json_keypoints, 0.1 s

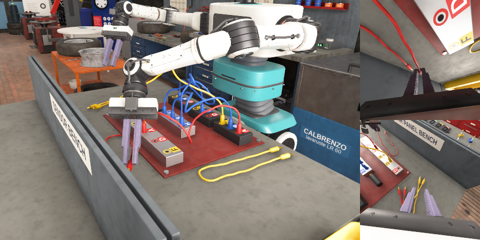R 479 -383 1053, 46 32 -83, 57 -82 0, 30. L 649 217 939, 37 56 -74, -83 56 0, 13. Base. Camera 890 836 1342, -49 -77 -41, -85 53 1
{"right": {"points": [423.7, -422.2, 1151.7, 464.8, -363.0, 1052.6, 493.3, -404.0, 1052.5]}, "left": {"points": [604.5, 149.7, 1028.1, 635.0, 226.1, 939.1, 662.7, 207.6, 939.0]}, "base": [0.0, 0.0, 0.000]}

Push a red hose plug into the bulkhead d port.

{"right": {"points": [423.8, -421.7, 1151.9, 464.9, -362.6, 1052.7, 493.4, -403.6, 1052.6]}, "left": {"points": [610.2, 164.6, 1069.7, 634.8, 217.4, 964.3, 651.1, 205.8, 964.2]}}
